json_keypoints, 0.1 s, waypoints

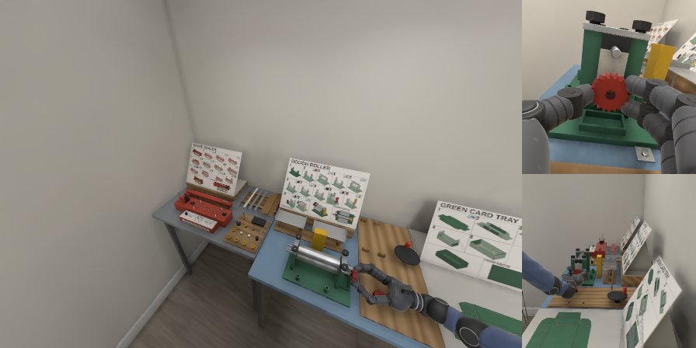R 620 -178 78, 1 100 0, 99 -1 10, 31, tips 0 -28 176, 15 27 177, -15 25 178. Base. Camera 136 29 829, 75 35 -56, 42 -91 -1
{"arm": {"points": [618.8, -297.6, 77.9, 594.0, -177.4, 75.2, 645.2, -177.8, 80.5], "thumb": [0.0, -27.9, 176.0], "index": [15.2, 26.9, 177.4], "middle": [-15.2, 25.2, 177.8]}, "base": [0.0, 0.0, 0.000]}

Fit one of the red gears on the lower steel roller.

{"arm": {"points": [618.7, -289.4, 78.7, 601.1, -169.3, 76.5, 638.3, -169.6, 80.4], "thumb": [0.0, -6.1, 168.1], "index": [15.2, 10.2, 171.7], "middle": [-15.2, 7.6, 171.8]}, "base": [0.0, 0.0, 0.001]}
